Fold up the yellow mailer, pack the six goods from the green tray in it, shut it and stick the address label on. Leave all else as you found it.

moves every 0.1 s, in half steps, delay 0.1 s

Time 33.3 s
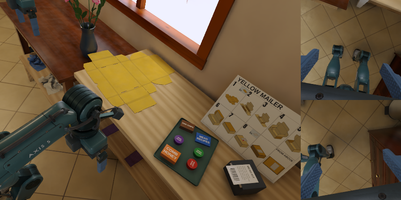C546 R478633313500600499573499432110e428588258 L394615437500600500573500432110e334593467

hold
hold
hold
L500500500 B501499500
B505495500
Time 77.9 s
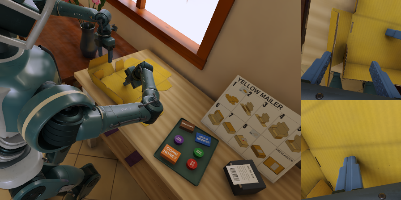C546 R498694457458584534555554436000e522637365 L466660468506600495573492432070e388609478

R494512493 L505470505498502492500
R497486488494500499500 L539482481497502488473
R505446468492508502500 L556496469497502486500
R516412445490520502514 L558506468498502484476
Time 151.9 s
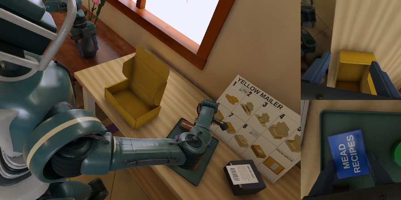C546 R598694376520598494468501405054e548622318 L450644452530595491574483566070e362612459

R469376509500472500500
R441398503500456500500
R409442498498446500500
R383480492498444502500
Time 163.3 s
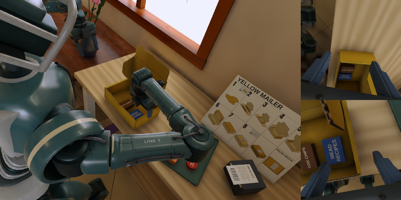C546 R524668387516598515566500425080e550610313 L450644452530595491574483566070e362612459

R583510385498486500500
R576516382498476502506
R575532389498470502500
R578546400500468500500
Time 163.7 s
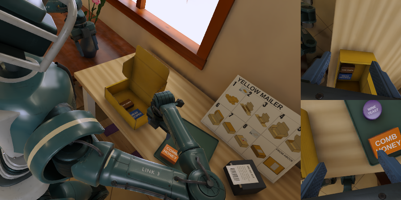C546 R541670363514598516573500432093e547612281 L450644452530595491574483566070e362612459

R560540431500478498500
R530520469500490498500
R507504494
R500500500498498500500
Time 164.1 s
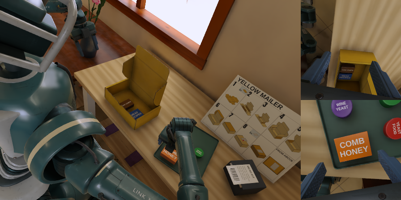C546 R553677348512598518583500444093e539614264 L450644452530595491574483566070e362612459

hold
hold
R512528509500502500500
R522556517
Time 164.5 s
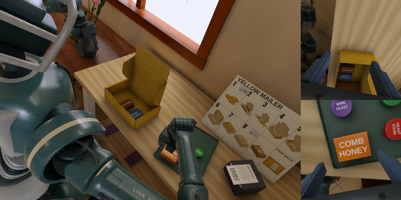C546 R553677348512598517584500445093e540614265 L450644452530595491574483566070e362612459

R520558516e514506526
R510540510
R503530505
R501528504
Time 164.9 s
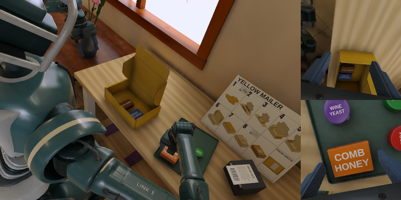C546 R557687351512598517583500444093e542616269 L450644452530595491574483566070e362612459

R502518502
hold
hold
R500500500500500500468
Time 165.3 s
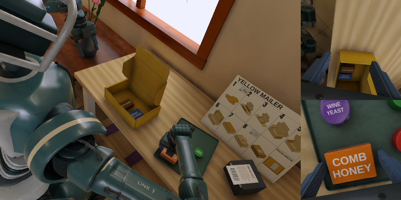C546 R557691351512598517583500444093e543617270 L450644452529595491574483566070e362612459

hold
hold
hold
hold
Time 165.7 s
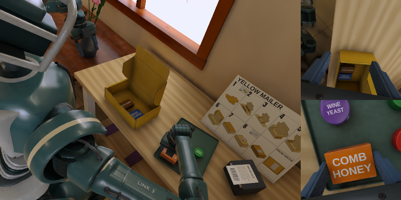C546 R557691351512598517583500444075e543617270 L450644452530595491574483566070e362612459

hold
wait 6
R497444503500504500500
R490394510500506500500
R478378528500512498500
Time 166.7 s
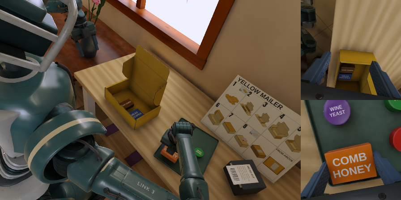C546 R557684352512598517582500443074e542616270 L451644452529595491574483566070e362612459

R462402548500518498500
R443442574500522500500
R427480593500522500500e535486607
R419500603500522500500e530488631
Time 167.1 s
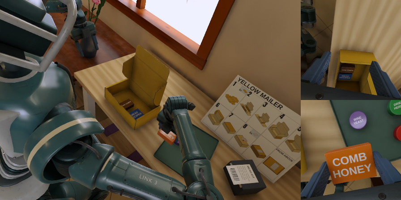C546 R547667364514598516574500433074e546611278 L450644452529595491574483566070e362612459

R417500603500518500500
R414498601500512500500
R414498599
R412498600
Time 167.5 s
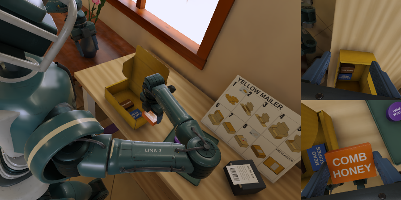C546 R529667385516598513566499425074e550610306 L450644452529595491574483566070e362612459

R413498598
R418498601
R434498605502498500500
R480504609
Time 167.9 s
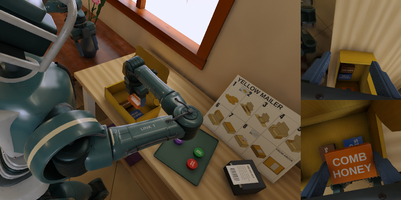C546 R512667407515598513566499425074e544610334 L450644452529595491574483566070e362612459

R528518604
R542558575
R529596538
R516600515
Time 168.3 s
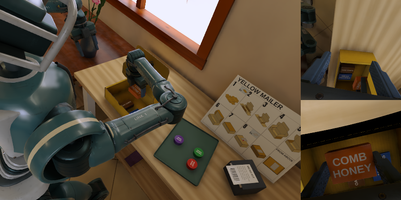C546 R515675425515598513566499425074e536613349 L450644452529595491574483566070e362612459

R512580506
R506554501
R504532499
R502512500
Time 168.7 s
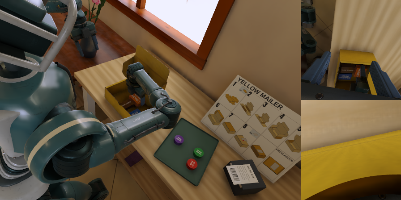C546 R517690426516598513566500425074e534622350 L450644452529595491574483566070e362612459

hold
hold
R500500500500500500514
R500500500500500500509
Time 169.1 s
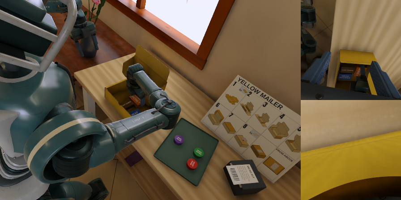C546 R517691426516598514566500425075e534623350 L450644452530595491574483566070e362612459

hold
hold
R500492498
R494444493
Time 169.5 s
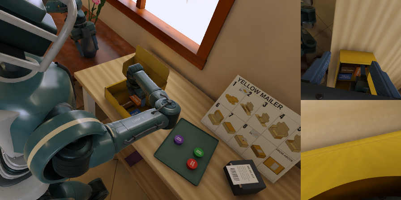C546 R517691426516598514566500425083e534623350 L450644452530595491574483566070e362612459

R484394483
R470384466
R462408443
R476450411
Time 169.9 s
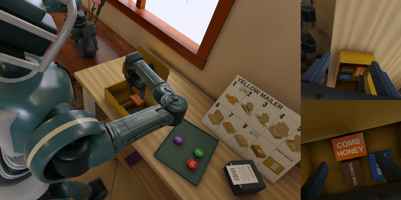C546 R512672421516598514566500425083e537614348 L450644452530595491574483566070e362612459

R501482389498502500493
R541498382
R575504389
R592506391e538494358
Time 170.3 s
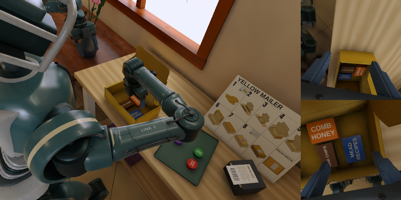C546 R515667399516598514566500425076e545610332 L450644452530595491574483566070e362612459

R597506392498500500494
R597504396
R600504397
R603504401500500502500
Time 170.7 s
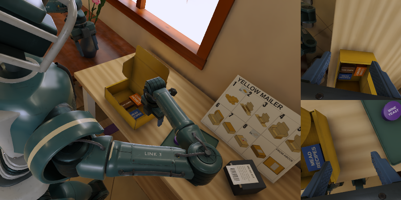C546 R536668377516598514566500425070e550610302 L450644452530595491574483566070e362613459

R604502407500500502494
R606506408
R606512408
R598530408
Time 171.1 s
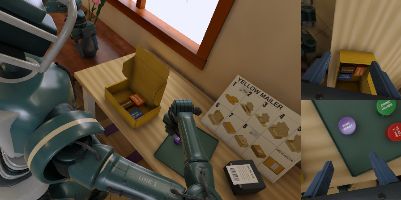C546 R558669357515598514566501425064e545612277 L450644452530595491574483566070e362613459

R586548411e470506439
R562546431
R539530456500500500500
R518514481
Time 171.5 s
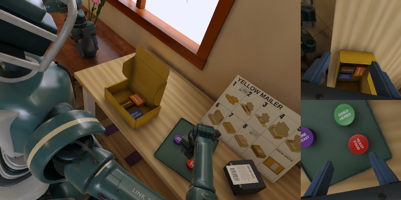C546 R574677340516598514566500425064e539613264 L450644452529595491574483566070e362612459

hold
hold
hold
hold
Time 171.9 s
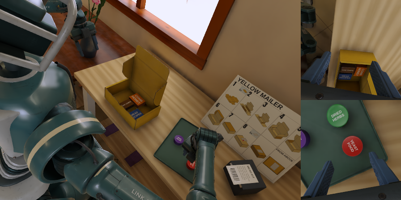C546 R575679338515598514566500425064e538614263 L450644452529595491574483566070e362612459

R516528507
R530554514498498500500
R527558512
R514542507
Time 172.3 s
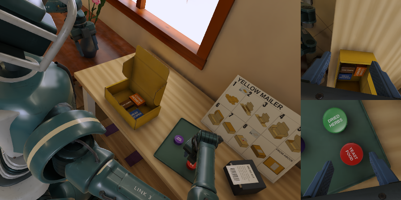C546 R579686340515598513567500425064e540615266 L450644452529595491574483566070e362612459

R505532505
R505528503
R503518503
hold
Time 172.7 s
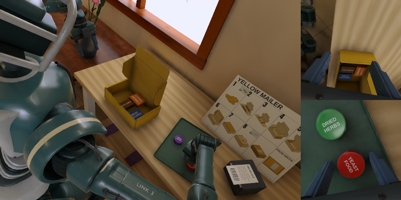C546 R581693341515598513567500425064e542617269 L450644452530595491574483566070e362612459

hold
R500500498502500500468
hold
R500500500500500500500
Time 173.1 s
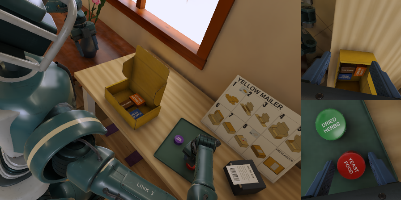C546 R581693341515598514567500425057e542617269 L450644452530595491574483566070e362612459

hold
hold
hold
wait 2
R497446505
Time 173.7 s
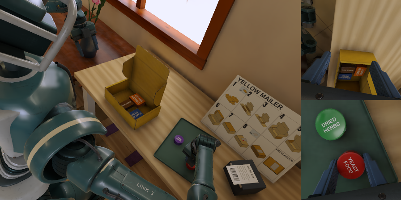C546 R581693341515598514567500425044e542617269 L450644452530595491574483566070e362612459

R490394510
R472378523
R451402538e506472509 Le500500502
R427442558
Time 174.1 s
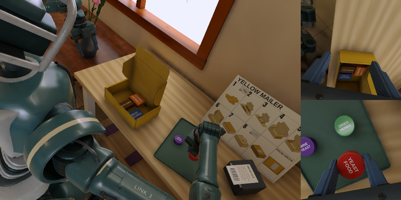C546 R577673345516598514567500425044e541614267 L450644452530595491574483566070e362612459

R406480573
R395500581500500498500
R395502581e525496576
R395502581e525492584
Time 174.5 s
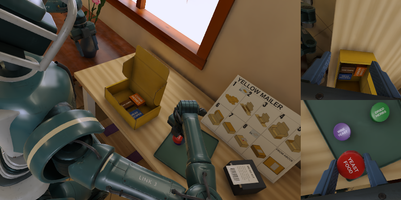C546 R557669360516598514567499425044e545611276 L450644452529595491574483566070e362612459

R395500581
R400500582
R403498588
R408496593
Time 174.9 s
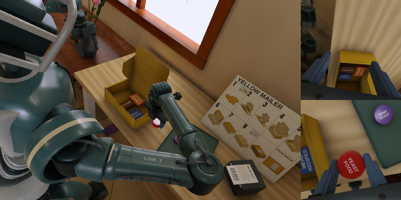C546 R536669378516598514567500425044e550610297 L450644452530595491574483566070e362613459

R411498596
R421516588e476502622
R435542574502500500500
R465580547
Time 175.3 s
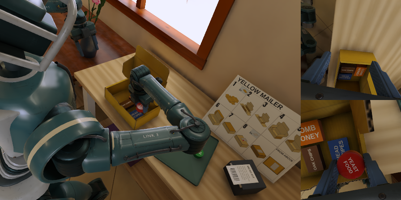C546 R518671397516598513567499425044e548610323 L450644452529595491574483566070e362612459

R492606520
R505590505
R506554499
R504522499
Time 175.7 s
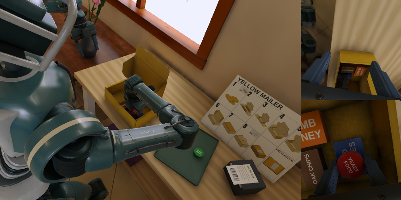C546 R515689402516598514566500425044e545620332 L450644452529595491574483566070e362612459

hold
hold
hold
R500500500500500500514
R500500500500500500513
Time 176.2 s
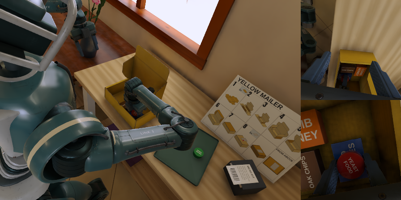C546 R516691402516598514566500425044e545621331 L450644452530595491574483566070e362612459

hold
hold
R497470495
R490416490
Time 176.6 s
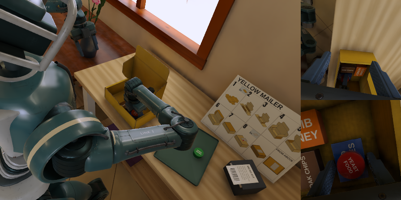C546 R516691402516598514566500425057e545621331 L450644452530595491574483566070e362612459

R501388475
R527402455
R560440429
R580478410
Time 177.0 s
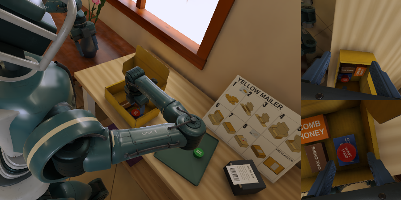C546 R517672396516598515567500425057e547611325 L450644452530595491574483566070e362612459

R597498404498500500504
R608504414
R618502432
R629500452
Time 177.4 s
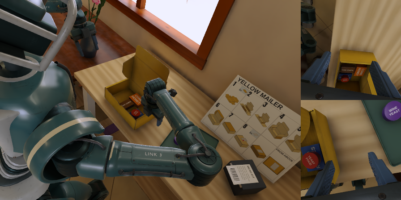C546 R536669378516598514567500425061e550611299 L450644452530595491574483566070e362612459

R635498463498502500503
R638498465
R629510452500500500500
R613534436
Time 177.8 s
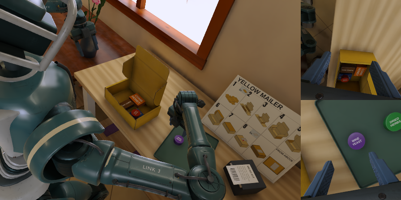C546 R564669368515598513566500425064e548611287 L450644452530595491574483566070e362612459

R589546431e489510459
R562542441e491506471
R535528463
R515512484
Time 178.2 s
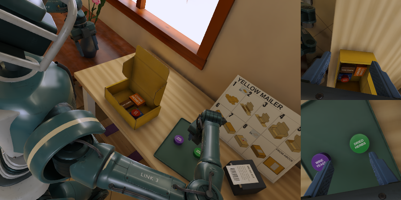C546 R584677355515598514566500425064e546613279 L450644452530595491574483566070e362612459

R503502497
hold
hold
R514530509500500502500
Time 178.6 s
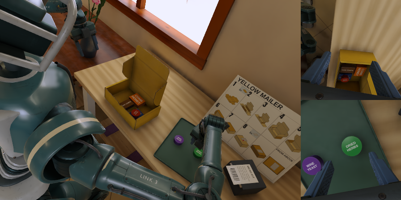C546 R586678353516598514566500425064e546614278 L450644452530595491574483566070e362612459

R528558516
R524560515
R512540508
R505530503
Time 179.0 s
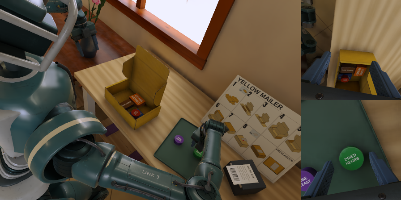C546 R590688355515598514566500425064e547617283 L450644452529595491574483566070e362612459

R505528503
R503520503
hold
hold
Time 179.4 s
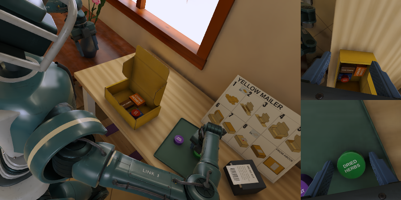C546 R591693356515598514566500425064e548619285 L450644452529595491574483566070e362612459

R500500500500500500468
hold
hold
hold
hold
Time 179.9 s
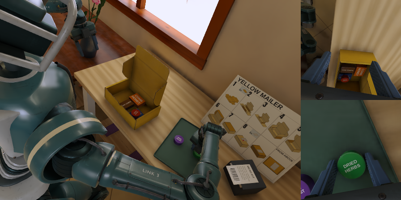C546 R591693356515598514566500425046e548619285 L450644452530595491574483566070e362612459

hold
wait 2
R497446503
R490394509
R469378517
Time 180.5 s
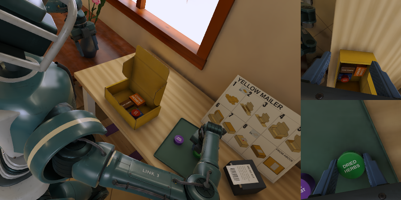C546 R590689356515598514566500425044e548618284 L450644452529595491574483566070e362613459

R444400523
R415442532e500474500 Le500500502
R390480539
R374500543500500498500
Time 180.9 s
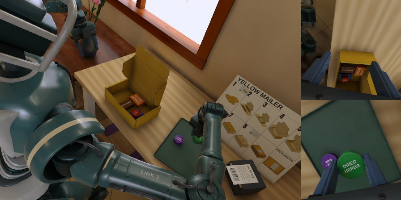C546 R579669361515598514566500425044e547611282 L450644452529595491574483566070e362612459

R372504543
R374502543
R377502544
R380502552e509490578
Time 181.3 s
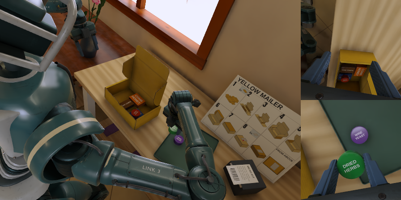C546 R553669370516598514566500425044e549611288 L450644452529595491574483566070e362613459

R387502563e508494597
R397502579e501496615
R406502591500500500500
R411502598
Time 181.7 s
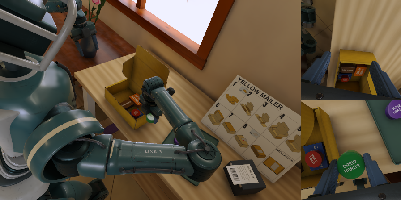C546 R529669384516598514566500425044e550610308 L450644452530595491574483566070e362612459

R412500600
R413504598
R418516592
R442556571
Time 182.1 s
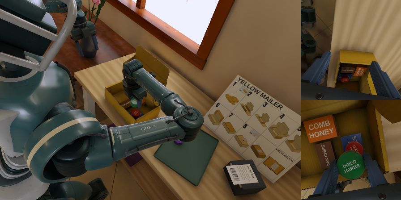C546 R510670404516598513566499425044e543610336 L450644452529595491574483566070e362612459

R471590544502498500500
R494578518
R501546506
R504522501
